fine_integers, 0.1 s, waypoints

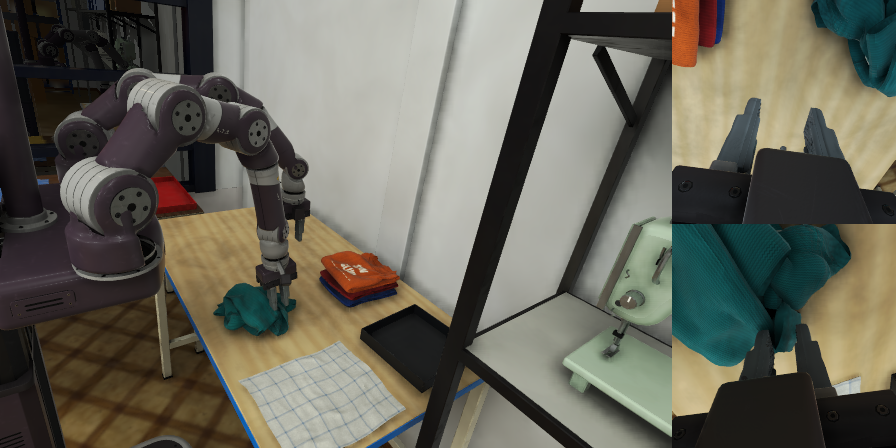R 432 -61 71, 13 0 -99, 99 0 13, 23. L 540 87 174, 1 0 -100, -100 0 -1, 43. Base. Camera 8 -829 711, 55 73 -41, 82 -56 11
43225,-6111,7137,21558,21538,1322,2313,54008,8665,17434,-22120,22214,-97,4293,0,0,0

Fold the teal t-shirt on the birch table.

43376,-5972,6203,21515,21510,1377,2313,54010,8719,17394,-22084,22283,-167,4293,0,0,0
